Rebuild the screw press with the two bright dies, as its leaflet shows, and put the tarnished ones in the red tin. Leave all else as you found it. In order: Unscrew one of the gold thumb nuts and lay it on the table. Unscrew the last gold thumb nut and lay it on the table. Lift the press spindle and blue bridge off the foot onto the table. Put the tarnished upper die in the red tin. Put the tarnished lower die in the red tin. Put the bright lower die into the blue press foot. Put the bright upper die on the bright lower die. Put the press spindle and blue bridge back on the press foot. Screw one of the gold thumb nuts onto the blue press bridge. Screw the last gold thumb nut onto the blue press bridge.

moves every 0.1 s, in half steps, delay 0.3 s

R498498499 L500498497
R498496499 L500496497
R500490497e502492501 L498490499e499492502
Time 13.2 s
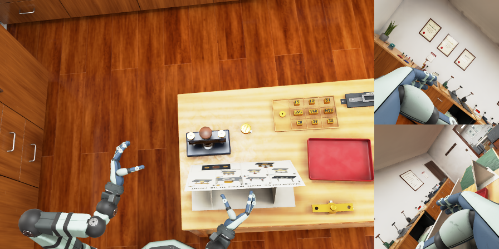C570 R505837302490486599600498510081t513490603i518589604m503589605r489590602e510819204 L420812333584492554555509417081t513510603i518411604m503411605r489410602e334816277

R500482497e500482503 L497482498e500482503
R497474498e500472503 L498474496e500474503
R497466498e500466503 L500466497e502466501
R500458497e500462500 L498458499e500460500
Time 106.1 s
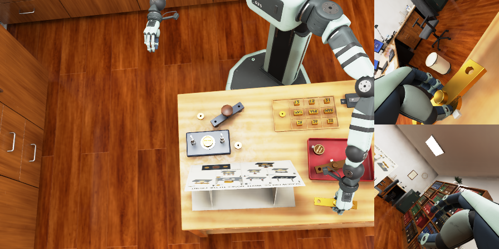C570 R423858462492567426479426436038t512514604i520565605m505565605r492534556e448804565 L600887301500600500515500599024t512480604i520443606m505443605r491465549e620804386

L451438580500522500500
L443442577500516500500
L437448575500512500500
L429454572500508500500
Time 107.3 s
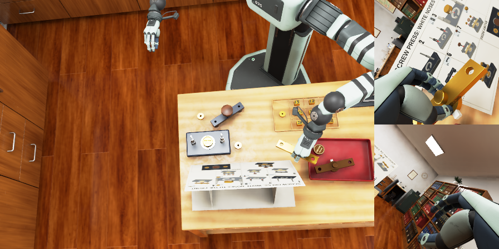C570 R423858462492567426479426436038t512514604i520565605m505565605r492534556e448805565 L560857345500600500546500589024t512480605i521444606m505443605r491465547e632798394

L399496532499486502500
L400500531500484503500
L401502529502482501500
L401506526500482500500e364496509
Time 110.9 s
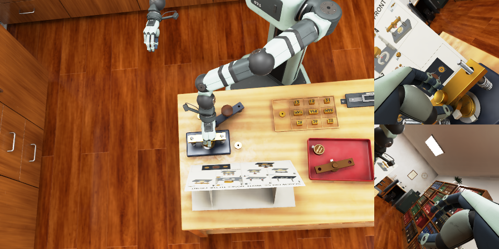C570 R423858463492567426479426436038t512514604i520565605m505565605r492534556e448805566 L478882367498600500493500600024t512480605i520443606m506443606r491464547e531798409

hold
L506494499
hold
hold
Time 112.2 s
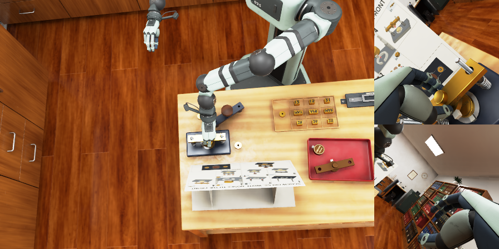C570 R423858463492567426479426436038t512514604i520565605m505565605r492534556e448805566 L478883367498600500495500600024t512480605i520443606m506443606r491464546e531798408

hold
L506496502499498502500
L506498502499496502500
L504502501
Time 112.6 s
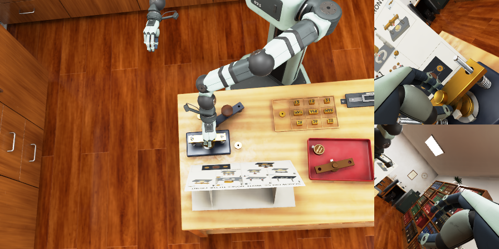C570 R423858463492567426479426436038t512514604i520565605m505565605r492534556e448805566 L478884367498600500494500600024t512480605i520443606m506443606r491464546e531799408

L503506500500502500500
L504506501
L504506501
L504506501
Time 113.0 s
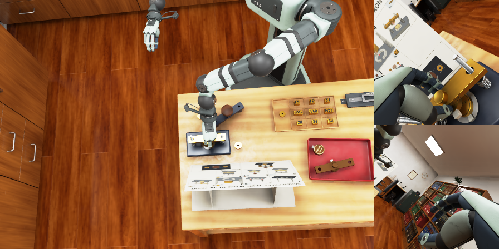C570 R423858463492567426479426436038t512514604i520565605m505565605r492534556e448805566 L478884367497600499493501600024t512480605i520444606m506443606r491464546e531800408

L504506501
L504504501
L504506501t505470489m499514494
L504504501
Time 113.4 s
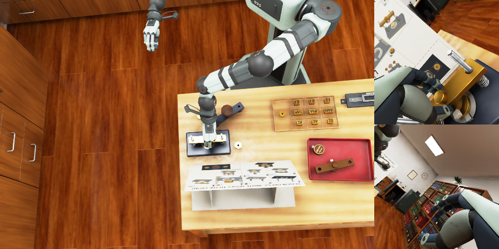C570 R423858463492567426479426436038t512514604i520565605m505565605r492534556e448805566 L478887367497600499494501600024t512480605i520443606m506443606r491464546e530802409

hold
hold
L503504502t503477493i498513496m500511496
L503506502t501492498i499504499m500504499
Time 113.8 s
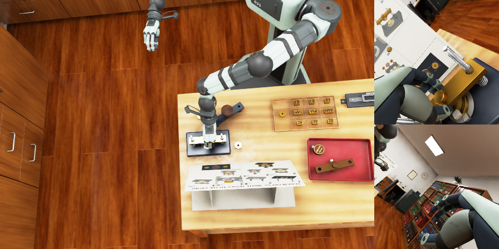C570 R423858463492567426479426436038t512514604i520565605m505565605r492534556e448805565 L478889367497600499494501600024t513480605i520444606m506443606r491464546e530803409

L503504502t500501500i500499500m500499500
L503502502
Li500499500m500499500
Lt501500500i500499500m500499500
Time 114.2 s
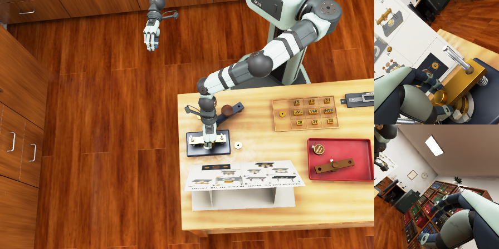C570 R423858463492567426479426436038t512514604i520565605m505565605r492534556e448805565 L478889367497600499494501600026t512481605i520443606m506443606r491464546e530804409

Lt500502500i500497500m500496501
Lt500505499i500494499m500492500r500501503
Lt500507500i500492500m499488500r500502505
L504500501t500505500i500494500m499489500r500502506
Lt500502500m500496500r500501505
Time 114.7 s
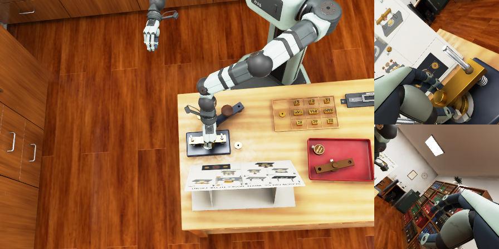C570 R423858463492567426479426436038t512514604i520565605m505565605r492534556e448805565 L478889367497600499494501600030t512483605i520440606m506441605r491464546e530804409

Lm500501500r500501504
L504482501502500501500t500503500i500496500m500499500
L503462502502502504500t500507500i500493500m500495500
L504454511501510513500t500509500i500491500m500492500
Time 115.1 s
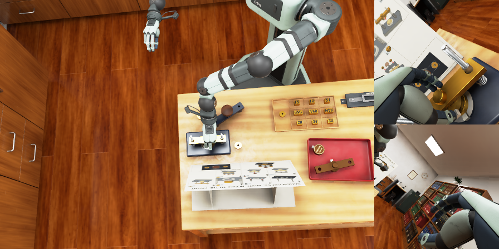C570 R423858463492567426479426436038t512514604i520565605m505565605r492534556e448805565 L478889367497600499494501600044t512489604i520433606m505430605r491466553e530804409

L505454521502516521500
L505462536504520528500
L506470552504524528500r500500501
L510478567503526527500
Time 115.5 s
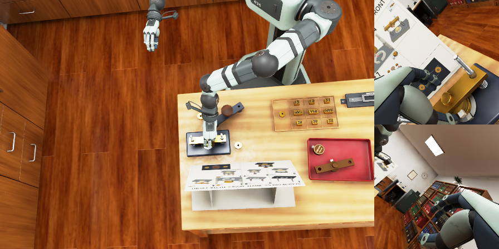C570 R423858463493567426479426436038t512514604i520565605m505565605r492534556e448805565 L478882369491600500499500600058t512495604i520426606m505425605r491467555e534797405

L516484579502530524500
L524490589499532514500
L531496593496534505500
L535500591494534495500e501486506
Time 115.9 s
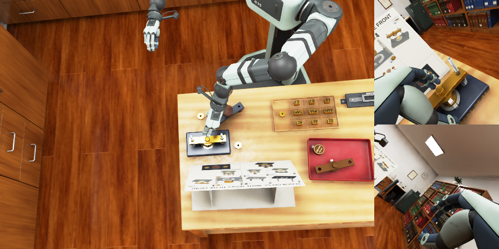C570 R423858463492567426479426436038t512514604i520565605m505565605r492534556e448805565 L479876382471596506518499598062t512498604i520424606m505423605r491467556e545786397

L537502582489532487500e487488515
L537502572487530483500
L536502566488528479500
L534504562488526476500
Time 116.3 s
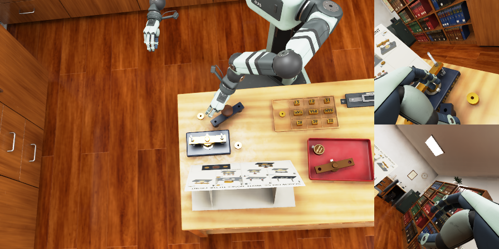C570 R423858463492567426479426436038t512514604i520565605m505565605r492534556e448805565 L485875402472596510542503591062t512498604i520424606m505423605r491467556e549782397

L532504558488524476500
L527502547487520481500
L518502536491514486500
L510500520494508491500
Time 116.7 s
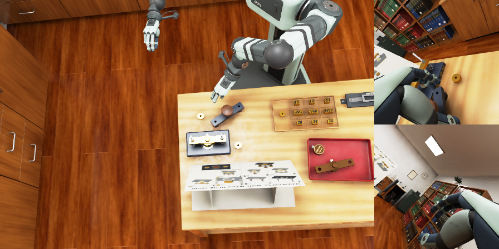C570 R423858463492567426479426436038t512514604i520565605m505565605r492534556e448805565 L493876416490599505561502579062t512498604i520424606m505423605r491467556e543778404

L505500506
hold
hold
hold
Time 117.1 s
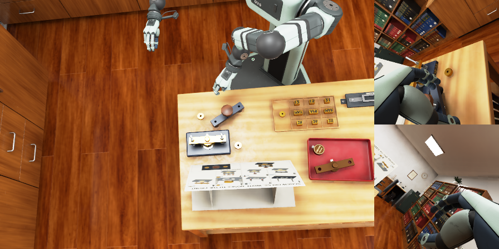C570 R423858463492567426479426436038t512514604i520565605m505565605r492534556e448805565 L496877422500600499568501573062t512498604i520424606m505423605r491467556e537776411

L504498501
B501499502
B504494511
B508487525
B513480539
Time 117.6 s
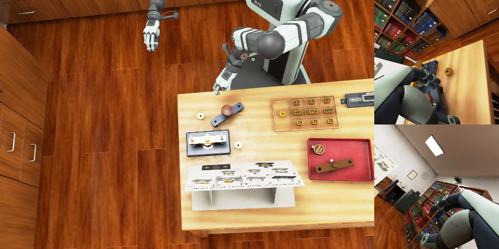C570 R423858463492567426479426436038t512514604i520565605m505565605r492534556e448805565 L496877422500600499568501573062t512498604i520424606m505423605r491467556e536776412

B518474550
B521469560
B523466567
B525464570
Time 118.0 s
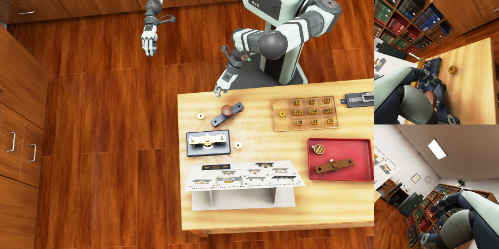C570 R421858454498567425484426435038t512514604i520565605m505565605r492534556e438804558 L496877419500600499563501578062t512498604i520424606m505423605r491467556e537776411

B526464570
B525465569
B522468563
B518472554
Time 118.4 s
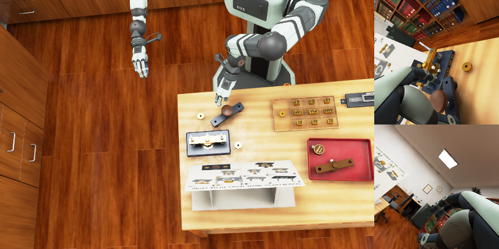C570 R414858429513567426497426433038t512514604i520565605m505565605r492534556e412804534 L496877410500600499546501589062t512498604i520424606m505423605r491467556e538776410

B515478543
B511485530
B505492516
hold
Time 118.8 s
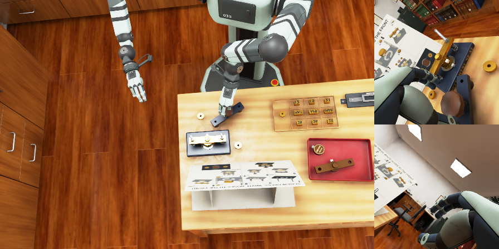C570 R414859403527567431510426433038t512514604i520565605m505565605r492534556e391804506 L498877400500600500528500596062t512498604i520424606m505423605r491467556e539776409

hold
hold
hold
hold
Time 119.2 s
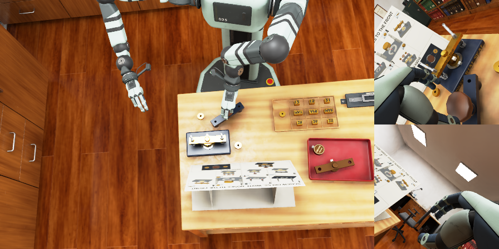C570 R416858395531567432514426434038t512514604i520565605m505565605r492534556e386805497 L499877397500600500522500598062t512498604i520424606m505423605r491467556e540776409

hold
hold
hold
L505512506
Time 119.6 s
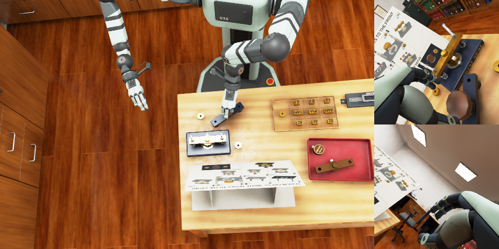C570 R416858396531567432514426434038t512514604i520565605m505565605r492534556e386805497 L499877398500600499522501598062t512498604i520424606m505423605r491467556e540776409

L506528509502498501500
L504532505
L503528502
L503524502
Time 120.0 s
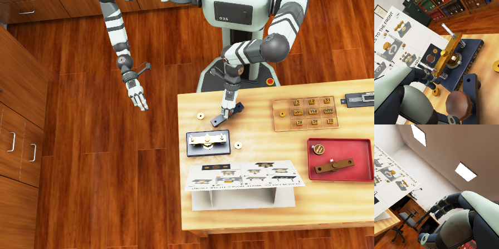C570 R416858396531567432514426434038t512514604i520565605m505565605r492534556e386805497 L499878398500600499522501597062t512498604i520424606m505423605r491467556e539777409

L503522502t500498500m500502500
L503514502t500494500i500504500m500505500
L502506501t500491500i500507500m500508500
L502502501t500489500i500510500m500510500
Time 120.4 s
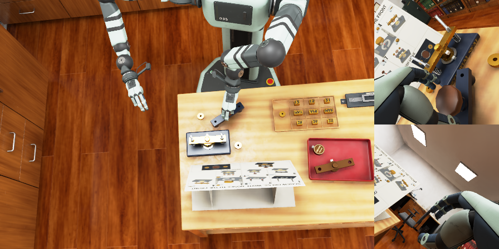C570 R416858396531567432514426434038t512514604i520565605m505565605r492534556e386805497 L500885399500600500521500598062t512498604i520424606m505423605r491467556e537782407

Lt500489500i500511500m500511500
Lt500501500i500511500m500512500
Lt501489499i499504500m500505499r500499499
Lt502475495i498508498m500509496r500500497
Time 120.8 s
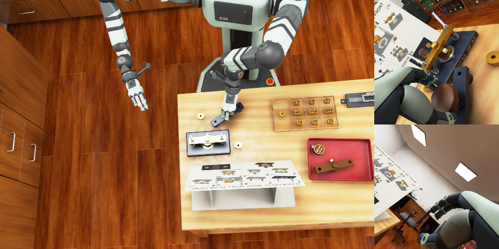C570 R416858396531567432514426434038t512514604i520565605m505565605r492534556e386805497 L500887399500600500521500598047t512491604i520430606m505431605r491467556e536784407

Lt503463490i498511497m500512495
Li498513497r500500498
Lt503465490i498517497m500517495r500500498
Lt503466490r500500498
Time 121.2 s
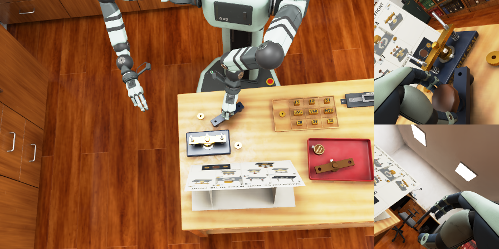C570 R416858396531567432514426434038t512514604i520565605m505565605r492534556e386805497 L500887399500600500521500598044t512490605i520433606m505434606r491466555e536784407

Lr500500498
L503496500
L503482500499502502500r500499498
L500464497499506502500
L493444490499516502500
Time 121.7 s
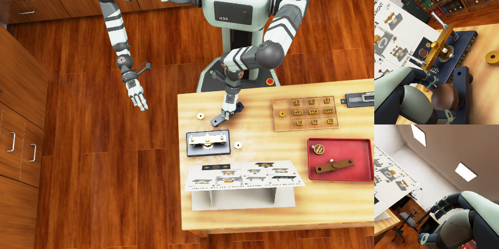C570 R416858396531567432514426434038t512514604i520565605m505565605r492534556e386805497 L500887399500600500521500598043t512489604i520433605m505433605r491466551e536784407

L485428479498526499500m499517495r500499498
L478420466498528499500
L469420457499528502500
L464424451500526503500e556478502
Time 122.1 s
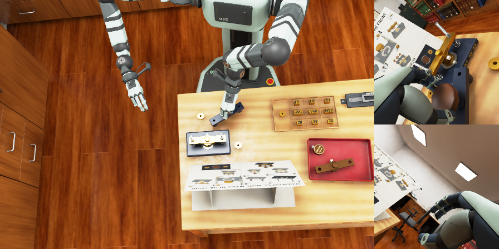C570 R416858396531567432514426434038t512514604i520565605m505565605r492534556e386805497 L498879397500600500530500595043t513488605i520433605m505433605r491465549e541778407

L462428447500522500500
L463430445500522500500
L462430447499522502500
L464440448499520502500
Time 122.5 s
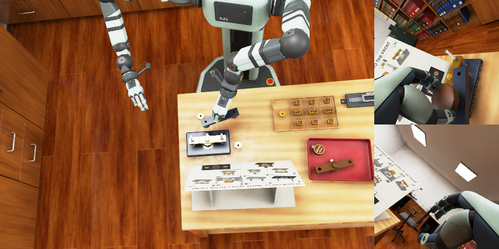C570 R416858396531567432514426434038t512514604i520565605m505565605r492534556e386805497 L491863386500600500548500588043t513488605i520433605m504434605r491465548e554770408

L464454451499518502500
L472474457499516502500
L479490467500514500500
L490496483500508500500
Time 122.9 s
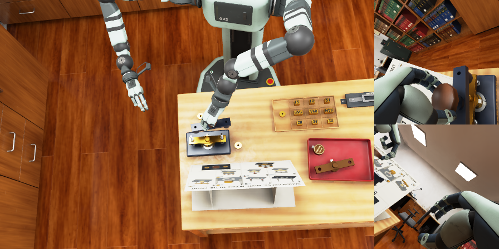C570 R416858396531567432514426434038t512514604i520565605m505565605r492534556e386805498 L482851374500600500562500579043t513488605i520433605m504434605r491465548e557767410

Lt502466490i499517497r500499499
hold
hold
hold
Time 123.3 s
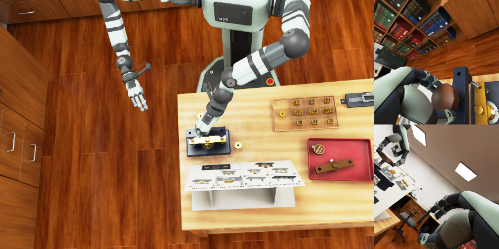C570 R416858395531567432514426434038t512514604i520565605m505565605r492534556e386805498 L478850367500600500568500573043t513488605i520433605m504434605r491465548e554769409

L502494501
hold
L502502501502500501500
L502512501504500501500
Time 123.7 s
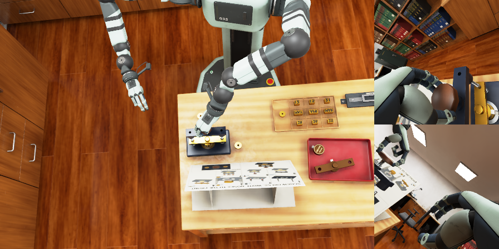C570 R416858396531567432514426434038t512514604i520565605m505565605r492534556e386805498 L478850367500600500568500573043t512488605i520433605m504434605r491464547e554769409

L503520502
L503524502
L503530502
L503536502
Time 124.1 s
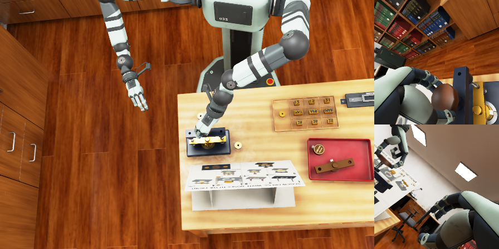C570 R416858396531567432514426434038t512514604i520565605m505565605r492534556e386805498 L478852367500600502568499573043t512488605i520433605m504433605r491464547e554771408

L503538502
L502532501
L502516504
hold
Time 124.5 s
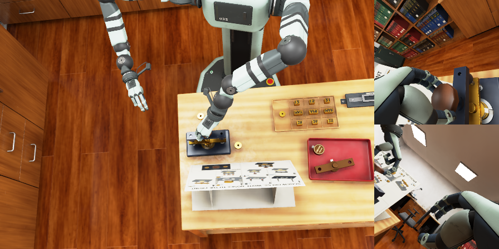C570 R416858396531567432514426434038t512514604i520565605m505565605r492534556e386805498 L478861367500600502568498573043t512488605i520433605m504434605r491464547e552775406

L503494502
hold
L503498502t501474494i498513498m501513497
L503500502t500491499i499504500m500504499
